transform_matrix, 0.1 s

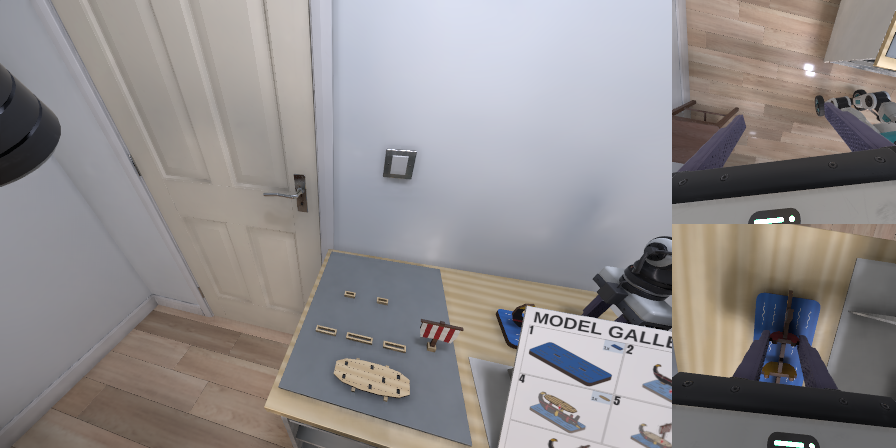R 392 -669 56, 0 -1 -100, -93 36 0, 45. L 329 502 368, 0 0 -100, 0 -100 0, 128. Base. Camera 158 -9 593, 82 -9 -57, -11 -99 0
right matrix: -0.358 -0.934 -0.004 0.392 -0.934 0.358 -0.009 -0.669 0.010 0.000 -1.000 0.056; gripper: 0.045
left matrix: 1.000 0.000 0.000 0.329 0.000 -1.000 0.000 0.502 0.000 0.000 -1.000 0.368; gripper: 0.128
base: 0.000 0.000 0.000

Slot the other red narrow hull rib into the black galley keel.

right matrix: -0.358 -0.934 -0.004 0.392 -0.934 0.358 -0.009 -0.669 0.010 0.000 -1.000 0.055; gripper: 0.033
left matrix: 1.000 0.000 0.000 0.329 0.000 -1.000 0.001 0.501 0.000 -0.001 -1.000 0.368
